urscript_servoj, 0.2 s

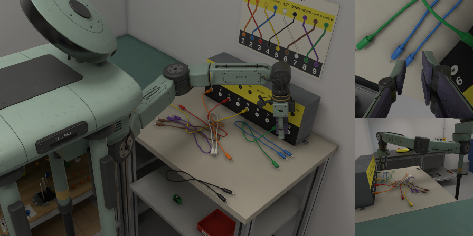R joints -18 98 83 74 -96 -88 3, 825 -237 90, 10 -16 -98, 86 51 0, 21. Torso joints 618. Base. Camera -312 -833 997, 57 58 -58, 73 -68 3
servoj([-0.3188, 1.7130, 1.4482, 1.2836, -1.6824, -1.5404, 0.0551])
rq_move(210)
set_torso([0.618])
set_base([0.000, 0.000, 0.0000])

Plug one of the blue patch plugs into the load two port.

servoj([-0.2644, 1.6909, 1.4261, 1.2234, -1.7105, -1.5892, 0.4431])
set_base([0.000, 0.000, 0.0001])
